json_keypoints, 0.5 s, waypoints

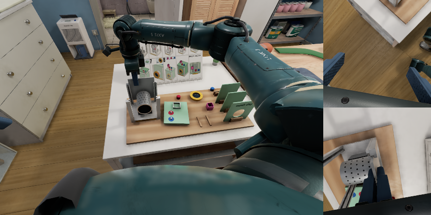R 557 -168 155, 0 0 -100, 94 -34 0, 3. L 412 154 339, 26 -25 -93, -96 -19 -22, 110. Base. Head -29 49. Camera 98 -38 524, 57 -32 -75, -48 -88 0
{"right": {"points": [557.3, -167.2, 275.4, 546.1, -163.9, 155.4, 567.4, -171.6, 155.3]}, "left": {"points": [380.0, 184.6, 450.1, 349.6, 141.3, 324.3, 473.9, 166.7, 352.8]}, "base": [0.0, 0.0, 0.000], "head": [-0.505, 0.854]}

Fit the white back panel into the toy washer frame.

{"right": {"points": [557.0, -167.3, 249.2, 547.3, -164.5, 129.2, 566.1, -171.3, 129.2]}, "base": [-0.3, 0.0, 0.000]}
